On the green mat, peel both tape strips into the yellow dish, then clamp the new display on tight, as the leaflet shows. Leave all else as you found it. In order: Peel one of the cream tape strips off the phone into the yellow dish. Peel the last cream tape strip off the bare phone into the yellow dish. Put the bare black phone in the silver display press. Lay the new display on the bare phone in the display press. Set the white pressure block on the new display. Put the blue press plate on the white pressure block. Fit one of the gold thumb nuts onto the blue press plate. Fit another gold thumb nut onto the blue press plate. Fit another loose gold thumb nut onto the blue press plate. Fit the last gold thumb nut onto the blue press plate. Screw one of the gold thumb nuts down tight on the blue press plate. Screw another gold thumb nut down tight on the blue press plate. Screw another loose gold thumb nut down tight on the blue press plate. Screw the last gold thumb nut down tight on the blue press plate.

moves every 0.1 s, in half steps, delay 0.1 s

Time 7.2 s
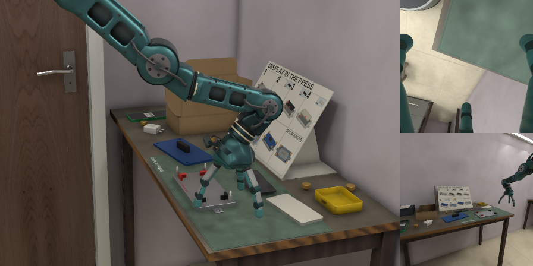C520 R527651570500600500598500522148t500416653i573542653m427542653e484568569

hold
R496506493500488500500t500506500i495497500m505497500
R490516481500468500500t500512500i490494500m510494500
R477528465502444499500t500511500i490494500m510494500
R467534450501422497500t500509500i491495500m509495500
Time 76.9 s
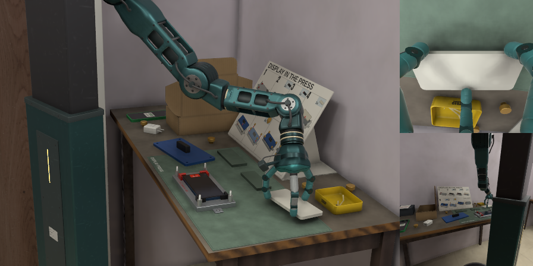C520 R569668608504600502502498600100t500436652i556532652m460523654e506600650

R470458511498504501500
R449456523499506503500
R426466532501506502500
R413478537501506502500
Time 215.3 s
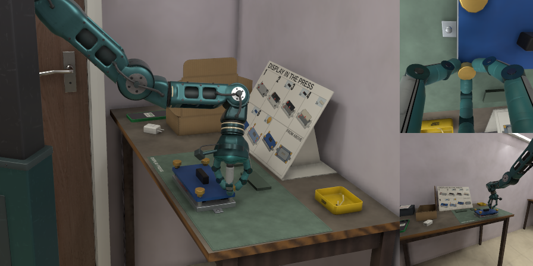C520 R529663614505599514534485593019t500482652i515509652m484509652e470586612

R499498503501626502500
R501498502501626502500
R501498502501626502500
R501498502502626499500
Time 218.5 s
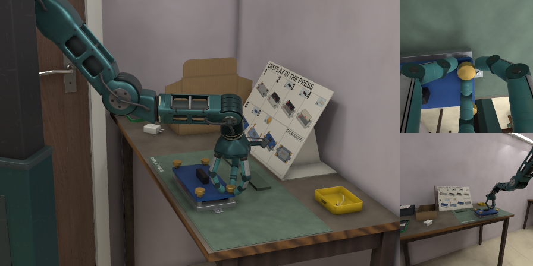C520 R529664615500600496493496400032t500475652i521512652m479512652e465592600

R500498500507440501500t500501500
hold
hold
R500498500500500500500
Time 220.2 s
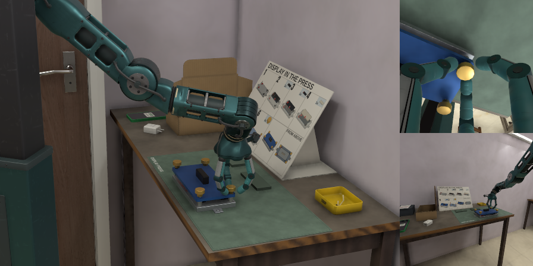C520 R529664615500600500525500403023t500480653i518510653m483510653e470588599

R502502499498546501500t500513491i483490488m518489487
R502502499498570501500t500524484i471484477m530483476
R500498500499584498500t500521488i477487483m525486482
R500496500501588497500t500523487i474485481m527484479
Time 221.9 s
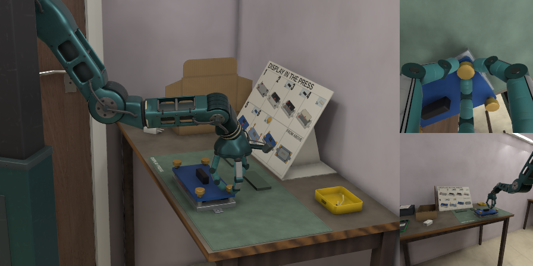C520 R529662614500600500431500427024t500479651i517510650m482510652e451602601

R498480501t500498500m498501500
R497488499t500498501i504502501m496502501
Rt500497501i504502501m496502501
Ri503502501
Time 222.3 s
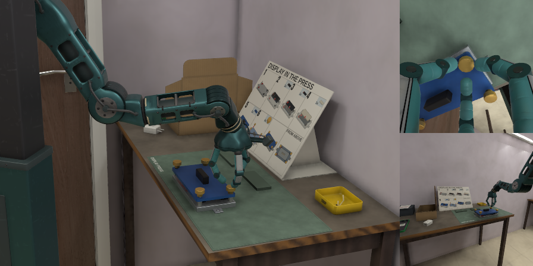C520 R529658615500600500431500427029t500477651i519511651m481511651e451602601

Rm498501501
Rt500499501i501501501
R501492502e500490500
R501474502t500499500e500474500
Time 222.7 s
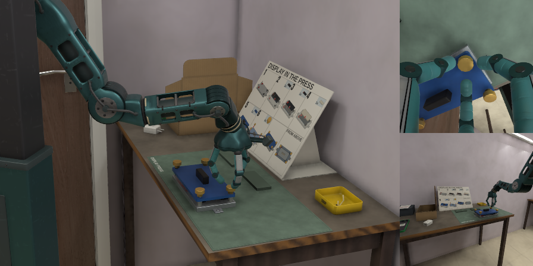C520 R529658614500600500431499427036t500474653i523513652m477513653e451602601

R500458500e500462500
R499448498e500458500
R499448498e500458500
R500456500e500458500
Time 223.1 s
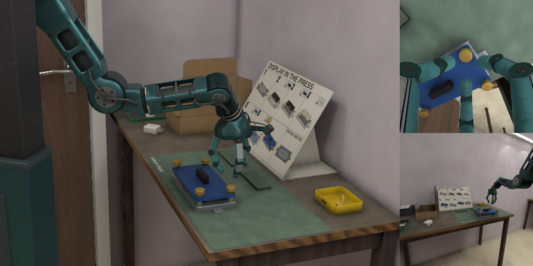C520 R529647614500600500431500427036t500473652i523513652m477513653e451593601

R500460500e500458500
R501466502e498458501
R501478502e498466501
hold
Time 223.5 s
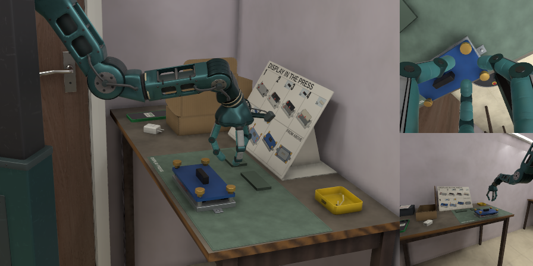C520 R529641614500600500431499427036t500473652i523513652m477513653e451587601

hold
hold
hold
R498498501500498500500
R497502504501482497500
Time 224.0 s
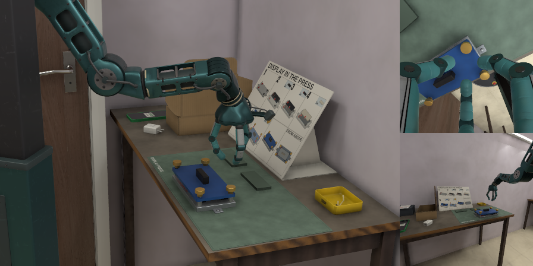C520 R529641615500600500431500427036t500473652i523513652m477513653e451585601

R493506508501460497500
R491512514500434496500
R490514519500414496500
R486518521500404496500
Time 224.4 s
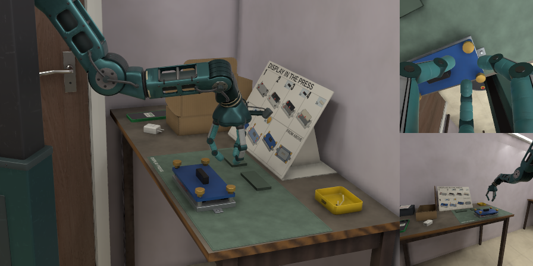C520 R528643617502600500461501408036t500473652i523513652m477513653e454583601

R487516523499404494500
R487516523499404494500
R487514523497402495500
R487512523496404493500
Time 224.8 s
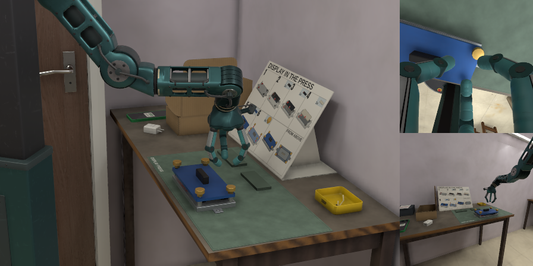C520 R525646621506600502529500404036t500473652i523513652m477513653e463577603

R487512523494404494500
R487512523493404495500
R485512524493404495500
R485510524493404495500
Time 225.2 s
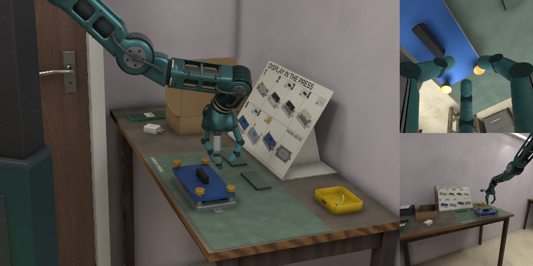C520 R522649626509600503584494446036t500473652i523513652m477513653e470570609

R485508524490404494500
R484506525490404494500
R484506525489404497500
R483504523489404497500
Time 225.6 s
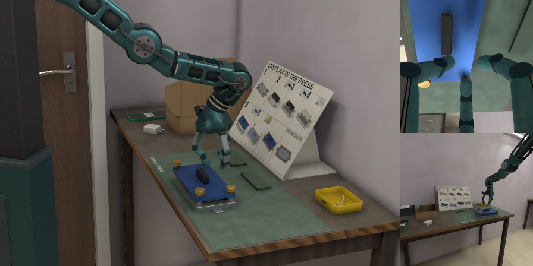C520 R519651631511599504598488513036t500473652i523513652m477513653e470568617

R484502525489404497500
R479502525488404499500
R480500526488404499500
R479500525488406499500
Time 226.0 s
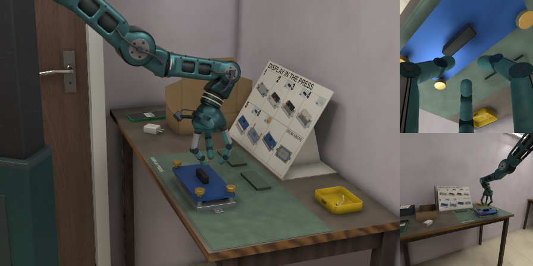C520 R515651636510599504567491574036t500473652i523513652m477513653e462573624

R478498523489406501500
R476494524489404501500
R475494525492404502500
R473492526492404502500
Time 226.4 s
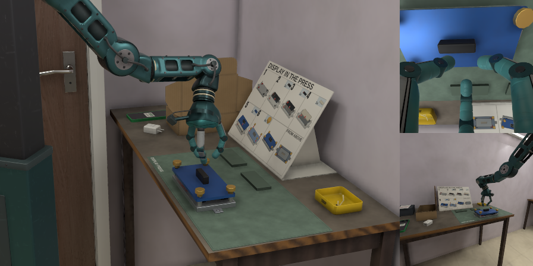C520 R511650641507600502504498600036t500473652i523513652m477513653e449582625

R470490525493404504500
R467488524493404504500
R466488525495404503500
R464490526496404502500
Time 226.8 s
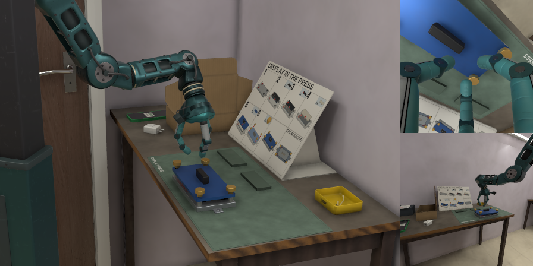C520 R506649646504600501446501584036t500473652i523513652m477513653e440587623

R463490524497404504500
R462492522498404505500
R464498521498404505500
R466510520500404504500
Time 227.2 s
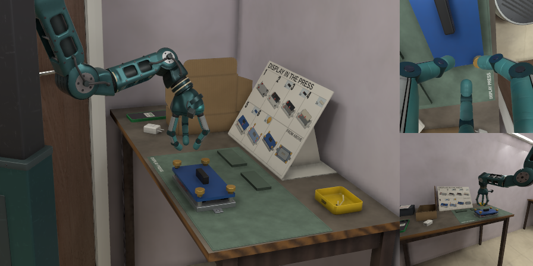C520 R497646651500600500402500521036t500473652i523513652m477513653e426593615

R473522517500412504500
R482526509500434504500
R493524504502460504500
R498516501501482502500
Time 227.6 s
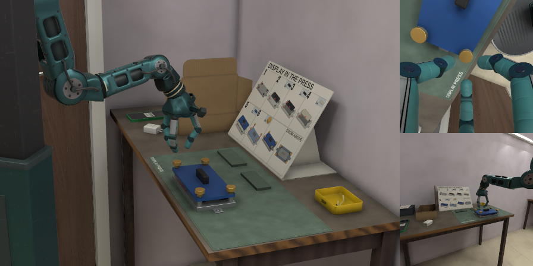C520 R492650654497600498406497466036t500473652i523513652m477513653e423594611

hold
hold
hold
hold
R500518500503500496500
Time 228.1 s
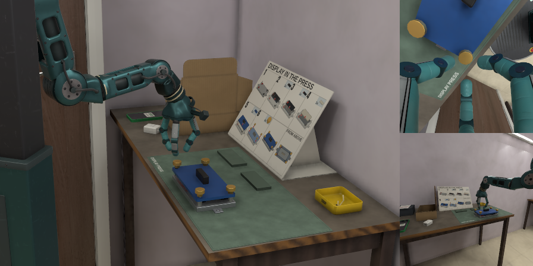C520 R492652654497600498408497462036t500473652i523513652m477513653e423594611

R500536500503500494500
R499540498
R499534498
R500530500
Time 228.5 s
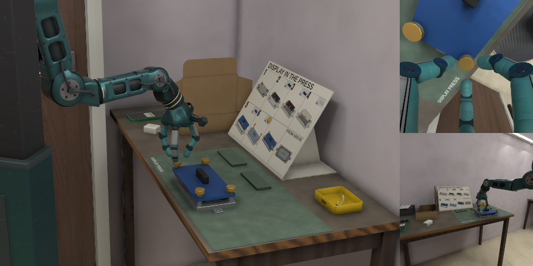C520 R492658654500600500408500462036t500473652i523513652m477513653e422595610

R500524500
R500514500
hold
hold
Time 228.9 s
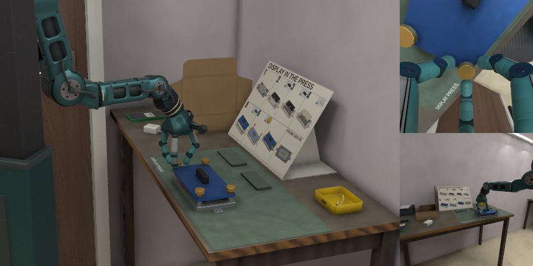C520 R492663654500600500408500462036t500473652i523513652m477513653e422595611

hold
R500498500500510500500t500505500i496497500m505497500
R500496500500526500500t500510500i491495500m510494500
R500496500500554500500t500511500i490494500m510494500
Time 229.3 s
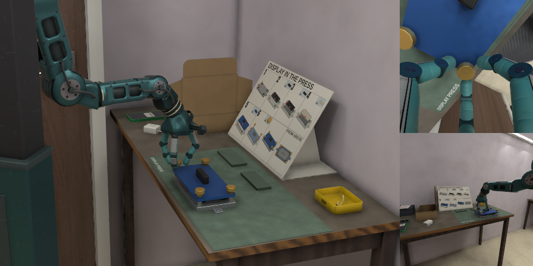C520 R492662654500600500405500469028t500478652i520511652m481511653e422594611

R500500500500580500500t500501500i498499499m503498499
R500502500500598500500t500505497i494496496m508495495
R500502500500612500500t500511494i487492492m516491490
R501500502500620500500t500515492i483490489m520488487
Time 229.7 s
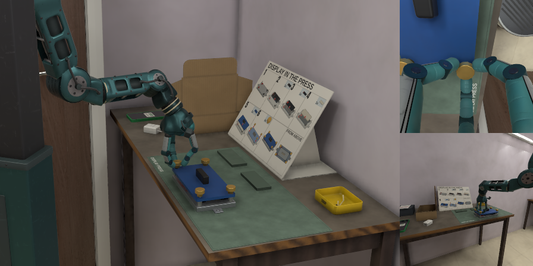C520 R492662654500600501406499535020t500480652i515509651m484509652e426593617

R501498502500624500500i484491491m519489488
R503498501498626501500
R503498501498624501500
R502498499500624500500
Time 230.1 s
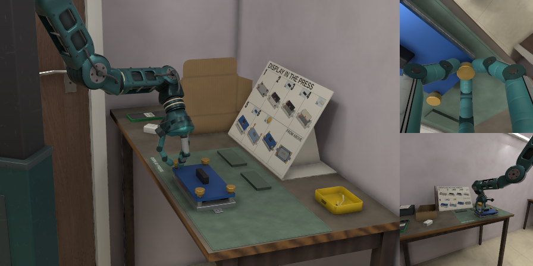C520 R492662655501600500469500595019t500481651i515509651m484509652e439586629

R502498499501626502500m518489489
R502498499501626502500
R502496499501626502500
R501496497501626502500
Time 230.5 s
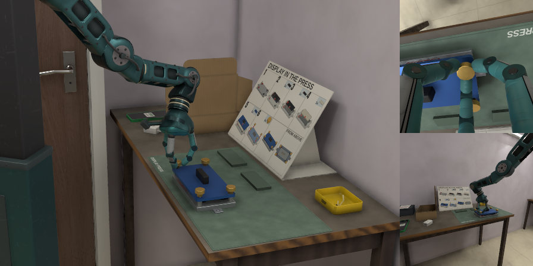C520 R492662655501600500545500589019t500481651i515509651m484509652e450578634

R501498497501624502500
R501498497503626501500
R501498497503626501500
R501498497503626501500
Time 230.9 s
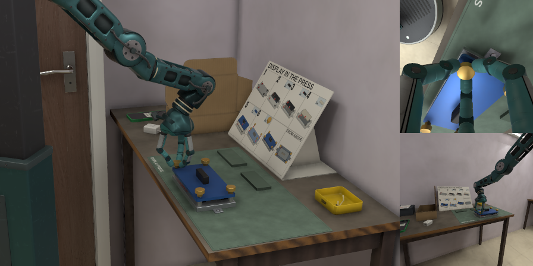C520 R492662655501600498600500510019t500481651i515509651m484509652e457575628

R499498498503626501500
R499498498504626498500
R499498498504626498500
R499498498504626498500
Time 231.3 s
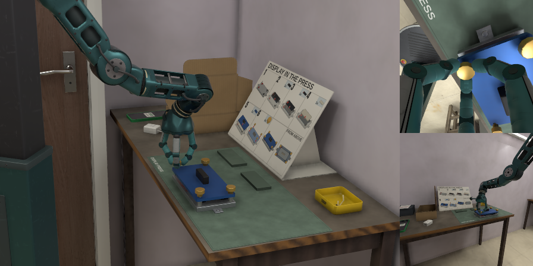C520 R492663654500600498577499437019t500481651i515509651m485509652e450583620

R499498498504628498500
R499498498504626498500m517488489
R497498499502626499500m517488489
R498498501501620497500i485490491m517488489
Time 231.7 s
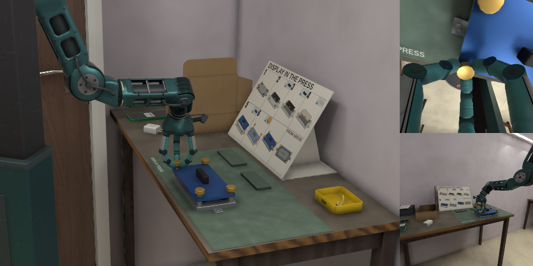C520 R492663654498600499487499401019t500481651i515509651m485509652e431592611

R498498501503608496500i485490491m517488489
R498496501503598496500i485490491m517488489
R501496502503568496500i485490491m517488489
R501496502503530496500i485490491m517488489
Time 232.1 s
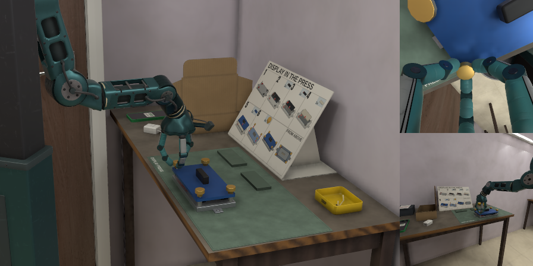C520 R492663654499600500429499430019t500481651i515509651m485509652e423594610

Ri486491492m516488490
Rt500509496i491494495m511491493
Ri491493495m511491493
Ri491493495m511491493
Ri491493495m511491493
R501494502500502500500i491493495m511491493
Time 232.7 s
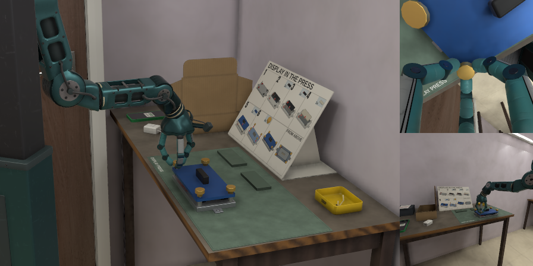C520 R492663654500600501427500432020t500481651i515509651m484509652e422595609

Ri491493495m511490493
Ri491493495m511490493
Rt500511495i489492494m513489492
Rt500513494i487491492m515488490
R501494502500496500500t500510495i490493494m512491493
R501494502500488500500t500503499i497498499m503497499
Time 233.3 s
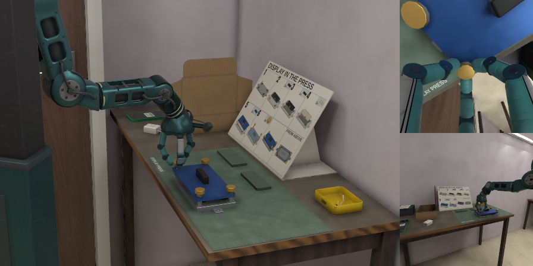C520 R492662654499600500426500433020t500481651i515509651m484509652e422595609

R501494502500472500500t500499500i501500500m499500500
R500494500500444500500t500498500i501501500m499501500
R500498500500418500500t500497500i501501499m499501499
R500500500500400500500t500497500i501501499m498501499
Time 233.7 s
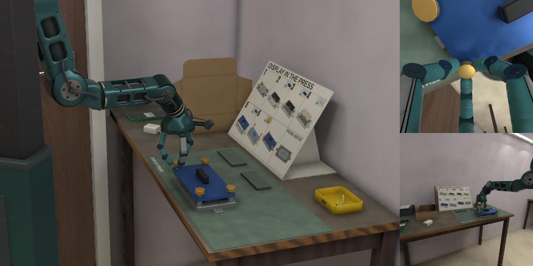C520 R492662654500600500449500414024t500479652i518510652m482510653e426594610

R500502500500390500500i502501500
R500500500500384500500i501501500
R500500500501382502500i502501500m498501500
R500500500501382502500t500499501i502501501m498501501
